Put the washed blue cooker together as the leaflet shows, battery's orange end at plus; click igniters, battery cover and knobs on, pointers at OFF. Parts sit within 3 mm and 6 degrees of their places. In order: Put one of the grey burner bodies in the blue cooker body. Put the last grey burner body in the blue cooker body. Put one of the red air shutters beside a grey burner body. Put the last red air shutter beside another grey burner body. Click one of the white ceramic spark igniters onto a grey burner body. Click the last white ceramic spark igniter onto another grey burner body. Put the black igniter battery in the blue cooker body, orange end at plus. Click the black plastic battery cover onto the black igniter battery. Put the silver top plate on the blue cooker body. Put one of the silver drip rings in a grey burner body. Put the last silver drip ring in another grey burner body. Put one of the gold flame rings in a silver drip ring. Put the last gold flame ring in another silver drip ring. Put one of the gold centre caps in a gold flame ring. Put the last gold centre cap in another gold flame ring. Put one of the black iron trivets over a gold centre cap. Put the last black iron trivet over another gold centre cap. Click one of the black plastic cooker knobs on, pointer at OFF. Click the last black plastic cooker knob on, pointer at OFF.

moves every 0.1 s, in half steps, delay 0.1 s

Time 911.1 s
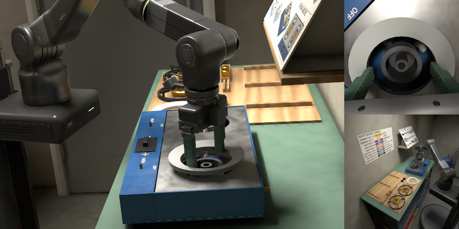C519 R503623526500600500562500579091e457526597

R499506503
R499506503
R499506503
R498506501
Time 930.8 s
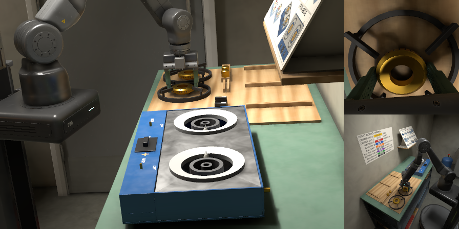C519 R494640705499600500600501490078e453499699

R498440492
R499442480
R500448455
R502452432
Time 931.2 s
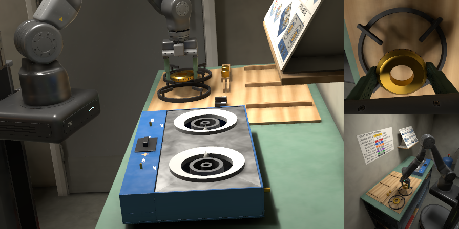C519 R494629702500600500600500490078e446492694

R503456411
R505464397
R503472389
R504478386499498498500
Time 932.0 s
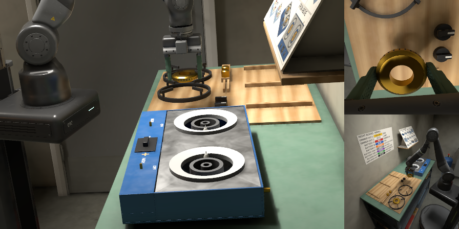C519 R496618659500600501600500491078e441485670

R506492386
R504494386
R504494386
R504494386
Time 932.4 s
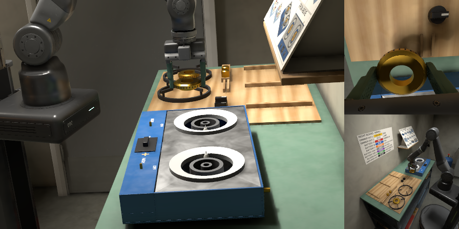C519 R498616635500600500600501492078e443486658

R505496384
R505496384
R506498386500498500500
R506498386
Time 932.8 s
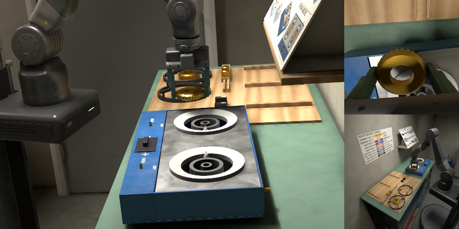C519 R499616610500600501600500492078e446489646

R504498386
R504496386
R504496386497498499500
R505496388
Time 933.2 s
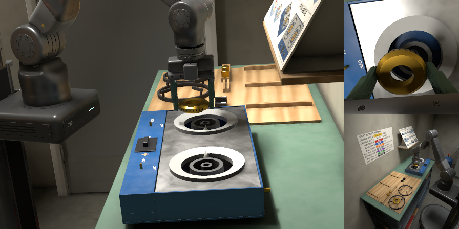C519 R500616586499600501600501493078e449494633

R505498388
R505498388
R505500388
R505502388
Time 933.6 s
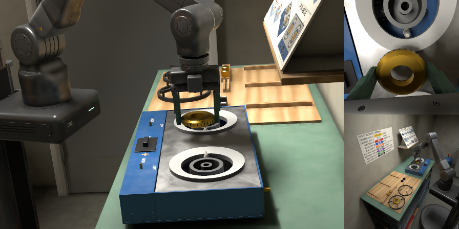C519 R502616562500600500600501494078e452502620

R503504389500498500500
R504506391
R504510400
R503514416
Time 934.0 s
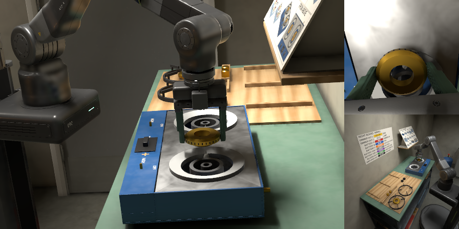C519 R503618538499600501600501495078e455514606

R501516444497500499500
R500516469
R501508488
hold
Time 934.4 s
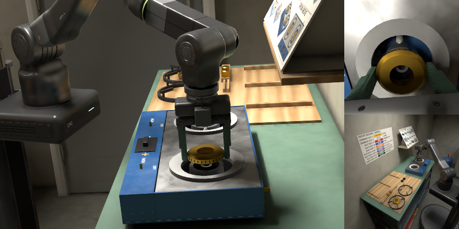C519 R503623526500600500600501495078e457525597

hold
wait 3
R499494507
hold
hold
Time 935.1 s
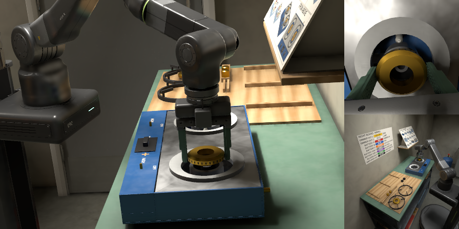C519 R503623526500600500600500495078e457525597

hold
R499496503
R499498503
R498502501498500501500
R498506501
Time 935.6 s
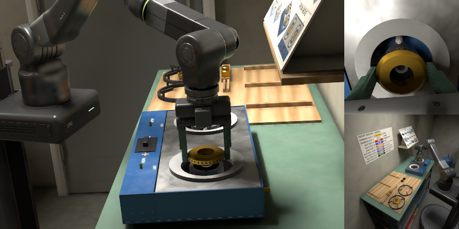C519 R504623527500600500600500495078e457525597

R499506503
R499504503
R497504504
R497506504
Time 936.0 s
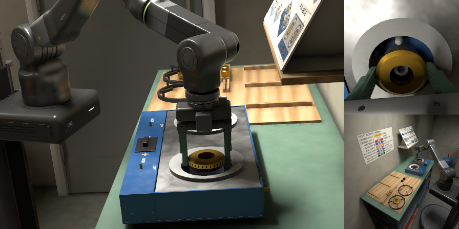C519 R504625527499600499600501495078e457526597

R499506503
hold
hold
hold
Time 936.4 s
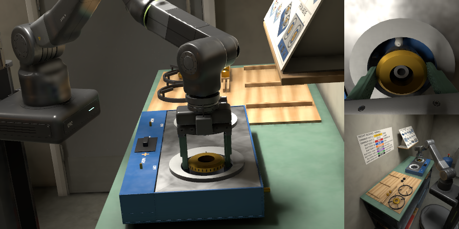C519 R504627527499600499600501495078e458527596

R499498503500500500510
R499498503500500500505
hold
hold
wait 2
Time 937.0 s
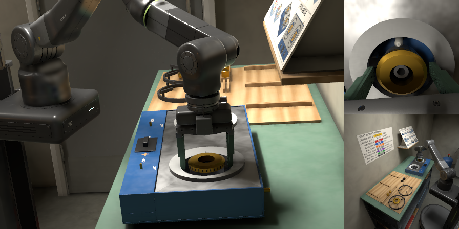C519 R504627527499600500600501495087e458527596

hold
hold
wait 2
R499484503
R497472504
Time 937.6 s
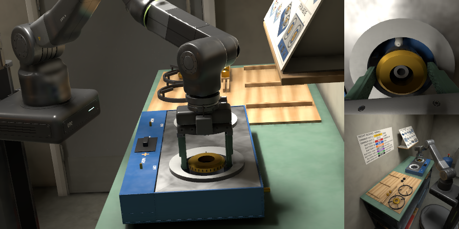C519 R504627527499600500600501495083e458527596

R498464510
R499468521
R499474547
R499478574500500500505
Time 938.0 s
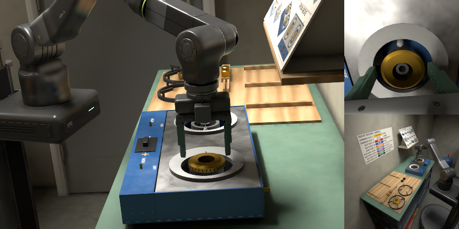C519 R503621529499600500600501495083e456523598

R498482599
R497488611
R497492615
R499494614500502500500
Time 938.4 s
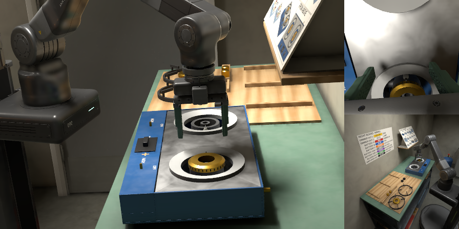C519 R503618550499600499600501495088e455511610

R500494616
R498494617
R497496615
R497498615
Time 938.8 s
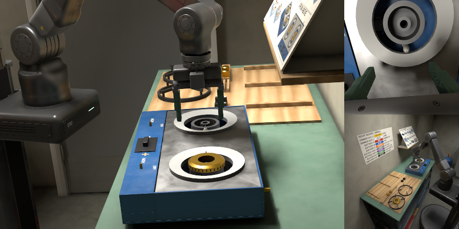C519 R503617575499600499600501494088e452500624

R497498615
R497498615502502499500
R497498615
R499498614
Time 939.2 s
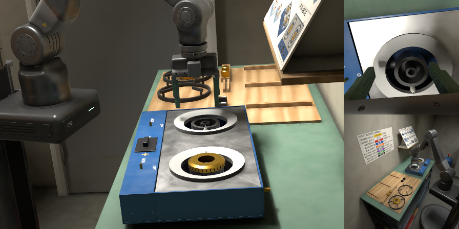C519 R502617599500600499600500493088e450493637

R499498614
R499498614
R497500615500502500500
R497498615
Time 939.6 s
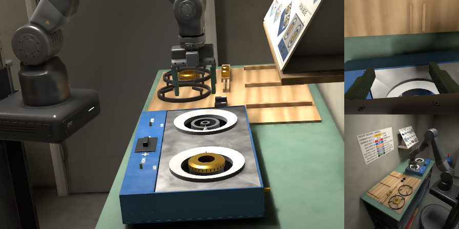C519 R502617624500600499600500493088e448489650

R497498615
R498498613
R496500614
R496500614502502499500
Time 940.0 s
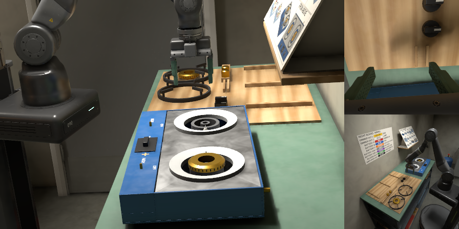C519 R502617648500600499600500492088e445487662

R497500615
R499502614
R499502614
R498502613
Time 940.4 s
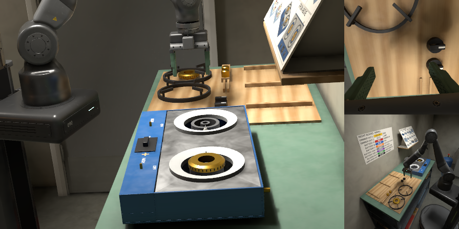C519 R501617673500600499600500491088e444486674

R498504613
R498506613503502501500
R498506613
R498506613
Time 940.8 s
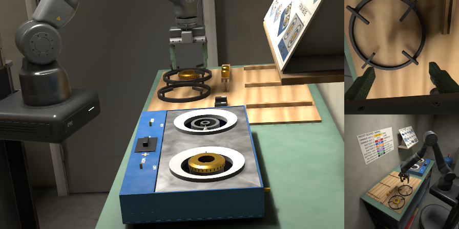C519 R501619697499600499600500490088e443488686

R498510613502500499500
R498512613
R497514611
R499516610502502499500
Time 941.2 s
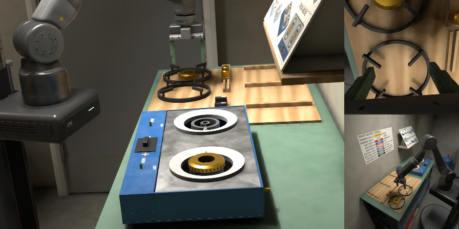C519 R501621721500600499600500490088e443492698

R498524608
R498530604
R498538590
R497542571
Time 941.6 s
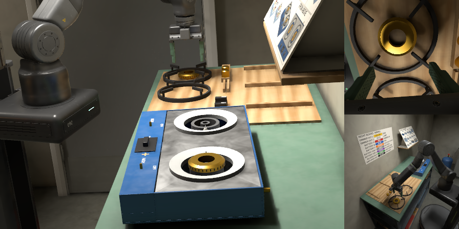C519 R501627744500600499599500489088e444500712

R499538543
R500528522
R499514507
R498504501
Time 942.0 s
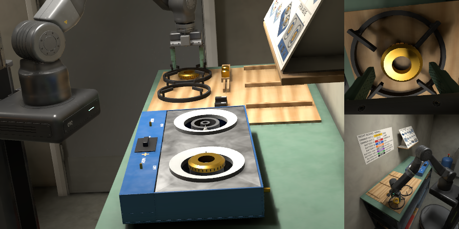C519 R500634753500600500599500489088e446507720

hold
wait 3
R500498496
R499500494
hold
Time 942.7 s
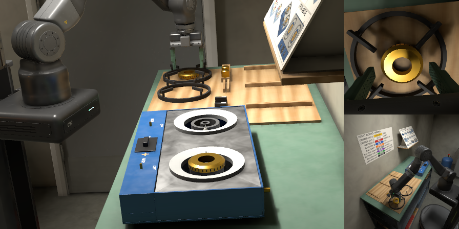C519 R500634753500600500599500489088e447507720

hold
hold
R498504501
R498514501
R500526500
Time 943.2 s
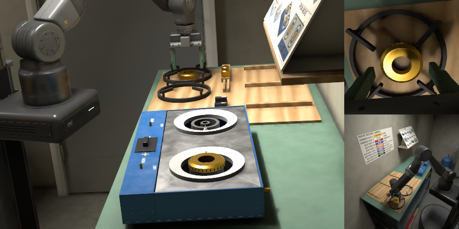C519 R500635752500600500599500489088e447508720

R499532498
R499528498
R499520498
hold
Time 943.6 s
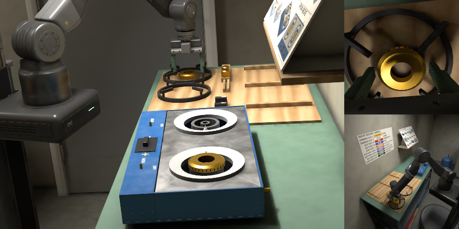C519 R501641752500600500599500489088e449511723

R499502498
hold
R497498499500500500460
R497498499500500500460
R499498498500500500460
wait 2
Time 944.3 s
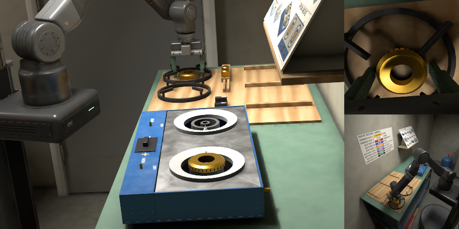C519 R500642752500600500599500489088e450512723

R497500499500500500490
R497500499500500500490
R497500499500500500490
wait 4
R496492502
R493482504
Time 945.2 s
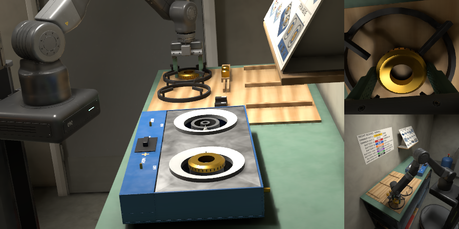C519 R500642752500600500599500489078e450512723

R495462503
R496448497
R499442494
R499444485
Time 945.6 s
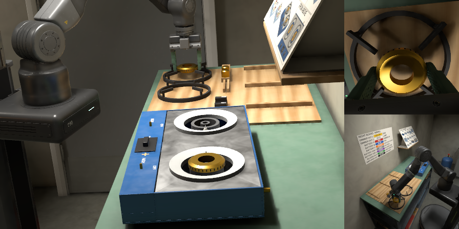C519 R500635753500600500599500489078e447508721

R501446466
R500448442
R501452417
R501458399500498500500
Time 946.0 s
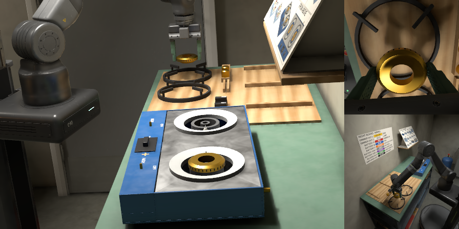C519 R500624744500600500599500489078e444500714

R504468391
R503476389
R502482387
R501484386
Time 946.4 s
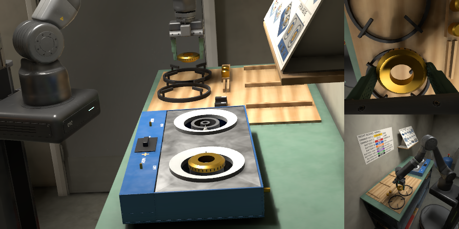C519 R501619721500600500600500490078e442493700

R503486385499498498500
R504488386
R502490387
R502492387498498501500
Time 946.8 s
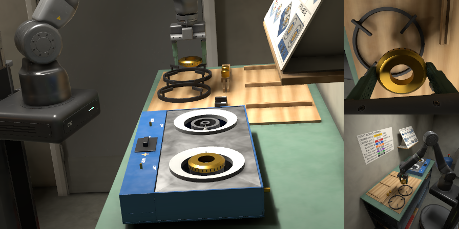C519 R502616697500600500600500491078e442488688

R503494385
R503496385
R503496385
R502496387500498500500
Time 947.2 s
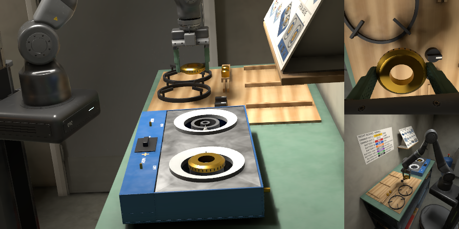C519 R503616673500600500600500492078e443486677

R502498387
R504498386
R503498385
R503498385
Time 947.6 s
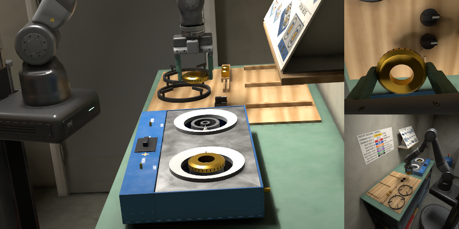C519 R504616649500600501600500493078e445487665

R503500385
R504500386499498498500
R504502386
R504502386498498501500
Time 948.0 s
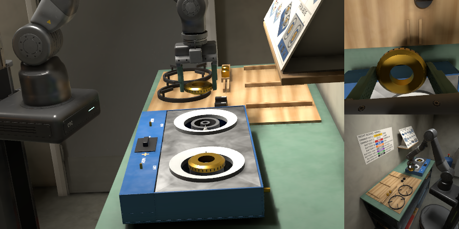C519 R505617625500600501600500493078e448489653

R504504386
R503508389
R504510395
R503514407499498498500
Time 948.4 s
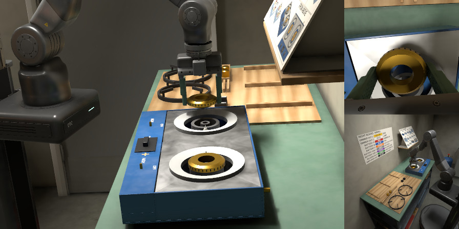C519 R506619601500600500600500494078e452494641

R502516436
R500514464
R500506487
hold
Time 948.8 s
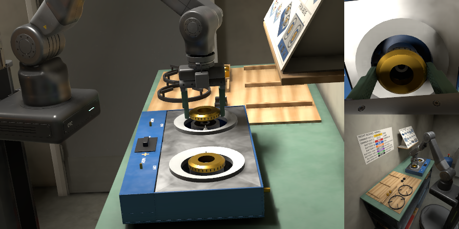C519 R507622589500600500600500495078e455499632

hold
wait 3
R500496504
hold
hold
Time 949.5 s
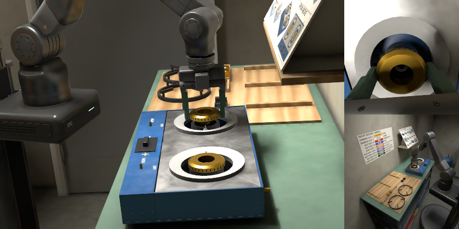C519 R507623589500600500600500495078e455499632

hold
hold
R497500499499500503500
R497504499
R498506501498500501500
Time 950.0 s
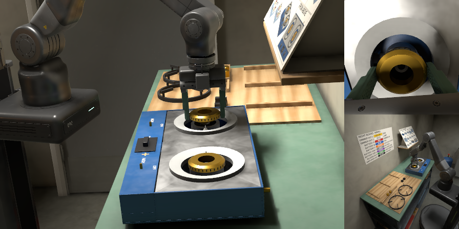C519 R507623589499600500600501495078e456499632

R498506501
R498506501
R498506501
R498506501
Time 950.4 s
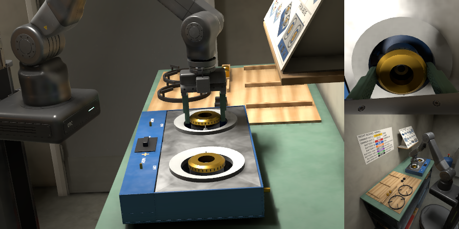C519 R507625589499600499600501495078e457501631

R497506504
hold
R498498501
hold
